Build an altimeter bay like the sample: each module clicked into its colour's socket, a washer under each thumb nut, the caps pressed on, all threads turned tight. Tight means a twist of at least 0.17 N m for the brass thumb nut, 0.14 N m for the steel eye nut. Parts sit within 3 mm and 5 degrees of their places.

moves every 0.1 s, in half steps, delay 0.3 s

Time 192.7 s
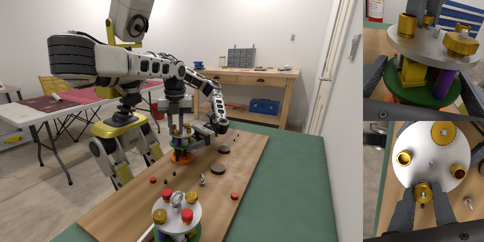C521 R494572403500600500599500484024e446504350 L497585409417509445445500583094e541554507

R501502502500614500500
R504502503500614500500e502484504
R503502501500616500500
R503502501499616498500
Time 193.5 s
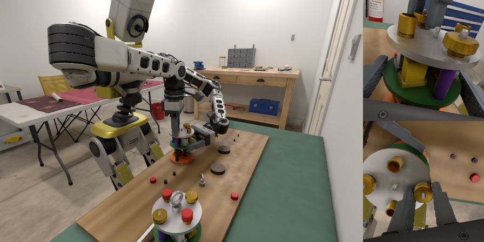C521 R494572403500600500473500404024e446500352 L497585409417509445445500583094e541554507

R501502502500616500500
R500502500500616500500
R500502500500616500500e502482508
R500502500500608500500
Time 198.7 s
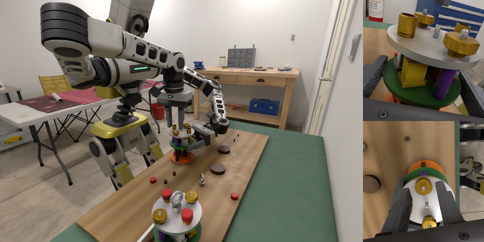C521 R493565401500600500409500542034e442491353 L497585409417509445444499583094e541554507

R455590442500440500500e447546476
R456588443498440501500
R459584446498444501500
R470570459500458500500
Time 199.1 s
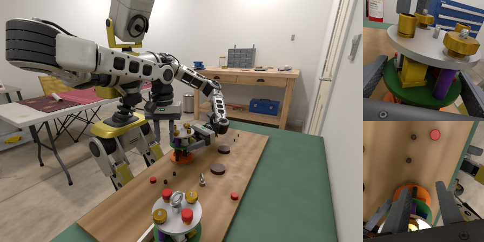C521 R482577388500600500400500498034e427502345 L497585409417509445444499583094e541554507

R481552474499474498500
R490528489499488498500e490518498
Re495510498
hold
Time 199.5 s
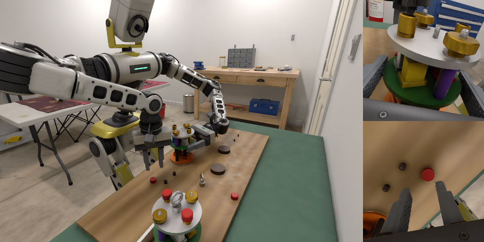C521 R475592379500600500406500465034e420509342 L497585409417509445444499583094e541554507

hold
R501514502
R501528502
R499532503
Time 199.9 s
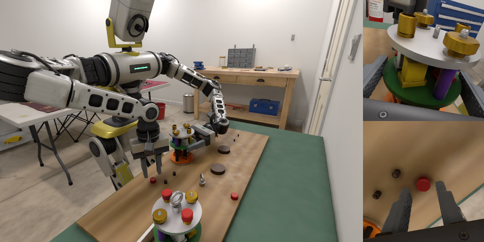C521 R474596377500600500408500460034e418511342 L497585409417509445444499583094e541554507

R499528503
R501516502
hold
hold
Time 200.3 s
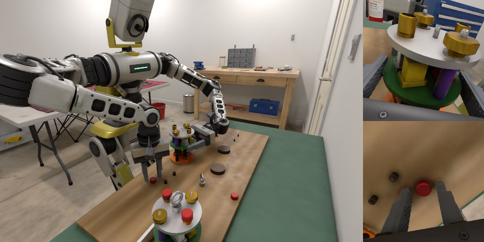C521 R474601378500600500408500460034e420513342 L497585409417509445444499583094e541554507

hold
R500500500500500500466
hold
hold
hold
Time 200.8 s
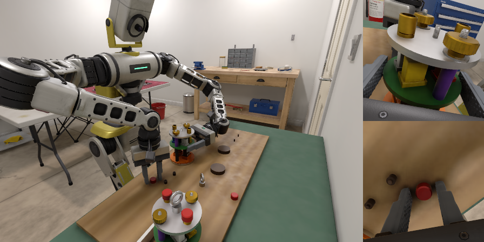C521 R474603378500600500408500460034e421514342 L497585409417509445444499583094e541554507

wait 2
R500472500
R500442500
R500414500
R500398500e477456507
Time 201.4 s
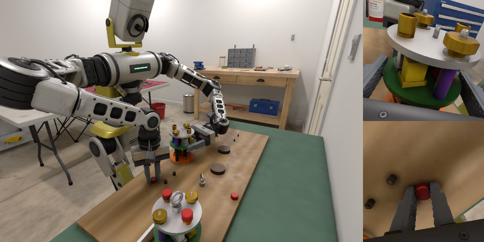C521 R474603378500600500408500460020e421514342 L497585409417509445444499583094e541554507

R503390505
R508392516
R520406542
R532426569
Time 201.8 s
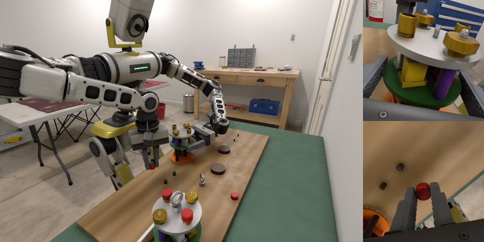C521 R474586378501600500408501460020e416508342 L497585409417509445444499583094e541554507

R543458592e597450527
R550486602
R553500608500500500500
R548506603
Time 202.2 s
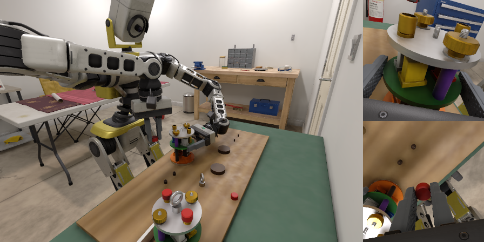C521 R478566386500600500408500460020e420498345 L497585409417509445444499583094e541554507

R540512581
R525518552
R512512525
hold
